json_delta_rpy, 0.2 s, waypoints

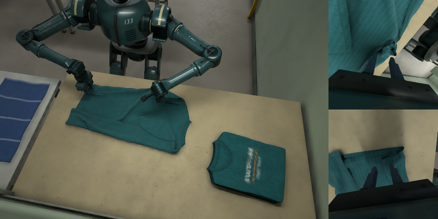R 358 -156 852, -2 -1 -100, -100 2 2, 35. L 318 255 887, -45 -9 -89, -80 -40 44, 35. Base. Camera 964 414 1934, -47 -9 -88, -21 98 1

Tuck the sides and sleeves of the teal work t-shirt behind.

{"right": {"position": {"x": -1.3, "y": 2.8, "z": -8.6}}, "left": {"position": {"x": 0.0, "y": -6.2, "z": -7.4}, "rotation": {"roll": -5.6, "pitch": 4.5, "yaw": -15.3}}, "base": {"forward": 0.1, "left": -0.2, "turn_left": 0.0}}
